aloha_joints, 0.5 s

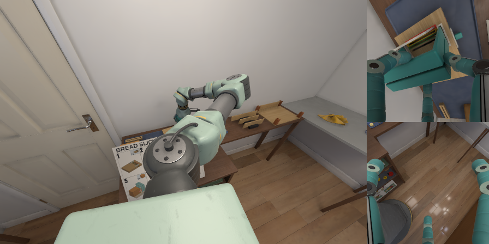R joints 92 48 -73 140 -131 79 -41, 434 -61 409, 48 56 -67, 54 -80 -28, 142, tips 0 -82 147, 71 41 147, -71 41 147. L joints 96 40 109 100 -55 -74 -19, 157 718 167, 9 23 -97, 28 -94 -20, 59, tips 0 35 146, 33 -19 146, -33 -20 146. Torso joints 504. Base. Head 80 40. Camera 41 85 709, 13 75 -65, 98 -17 0
[1.683, 0.692, 1.903, 1.747, -0.964, -1.283, -0.338, 0.41, 0.000, 0.035, 0.146, 0.033, -0.019, 0.146, -0.033, -0.020, 0.146, 1.611, 0.837, -1.267, 2.448, -2.291, 1.378, -0.721, 1.00, 0.000, -0.082, 0.147, 0.071, 0.041, 0.147, -0.071, 0.041, 0.147, 0.504, 0.000, 0.000, 0.000, 1.395, 0.701]

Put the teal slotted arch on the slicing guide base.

[1.631, 0.651, 1.904, 1.676, -1.067, -1.246, -0.213, 0.31, 0.000, 0.018, 0.140, 0.007, -0.007, 0.136, -0.007, -0.008, 0.137, 1.611, 0.837, -1.267, 2.448, -2.291, 1.378, -0.721, 1.00, 0.000, -0.082, 0.147, 0.071, 0.041, 0.147, -0.071, 0.041, 0.147, 0.504, 0.000, 0.000, 0.000, 1.395, 0.701]
